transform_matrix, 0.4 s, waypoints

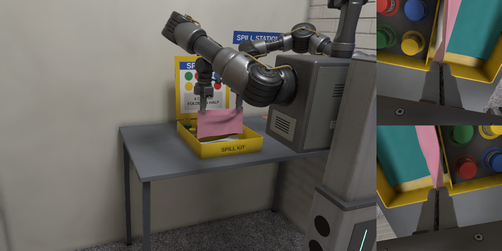R 540 58 979, 0 0 -100, 100 3 0, 3. L 531 250 979, 0 0 -100, -100 -4 0, 3. Base. Camera -639 727 1340, 89 -31 -33, -31 -95 4
right matrix: -0.032 0.999 -0.001 0.540 0.999 0.032 0.000 0.058 0.000 -0.001 -1.000 0.979; gripper: 0.003
left matrix: 0.040 -0.999 -0.003 0.531 -0.999 -0.040 -0.003 0.250 0.003 0.003 -1.000 0.979; gripper: 0.003
base: 0.000 0.000 0.000

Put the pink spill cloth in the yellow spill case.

right matrix: -0.041 0.999 0.013 0.550 0.999 0.041 0.001 0.059 0.001 0.013 -1.000 0.958; gripper: 0.004
left matrix: 0.040 -0.999 0.017 0.539 -0.999 -0.040 0.001 0.252 0.000 -0.017 -1.000 0.960; gripper: 0.004
